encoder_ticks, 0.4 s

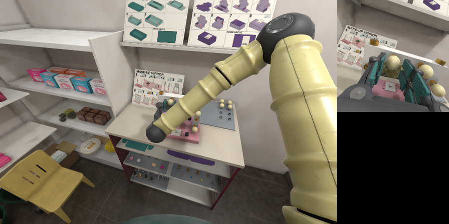R joints 121 8 48 124 29 101 139, 728 29 247, 98 -19 -9, -19 -98 0, 43. Torso joints 677. Base. Camera 136 4 677, 78 4 -63, 5 -100 0
3420,2138,2595,3463,2383,3198,3626,43,677,0,0,2048

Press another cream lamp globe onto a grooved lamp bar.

3404,2209,2665,3533,2475,3264,3697,43,677,0,0,2048
